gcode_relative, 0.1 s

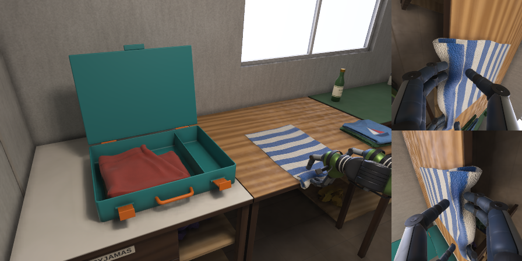R 509 158 26, 76 -24 -60, -57 18 -80, 27, tips 0 -22 145, 12 22 147, -12 21 147. L 568 316 26, 61 -20 -77, 74 -23 64, 33, tips 0 25 146, 12 -25 146, -12 -25 147. Base. Camera 252 1156 620, 68 -58 -46, -65 -76 -1

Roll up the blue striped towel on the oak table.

T1 G91 G1 X0.0 Y0.0 Z0.0 A0.1 B0.6 C0.0 S27.2
T2 G91 G1 X0.0 Y0.0 Z0.0 A0.3 B0.4 C0.0 S32.9
T2 M100 (index) 0.0 0.3 1.0
